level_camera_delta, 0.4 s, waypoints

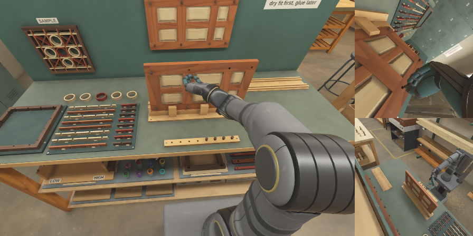R 59 367 541, 0 5 100, -100 0 0, 5, tips 13 30 104, 20 47 105, 6 48 105. Base. Head -5 48. Camera 1494, 0 74 67, 100 0 0

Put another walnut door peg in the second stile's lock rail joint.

R495496520503492500495t501509497i499495498m500496498 B500500500 E499500
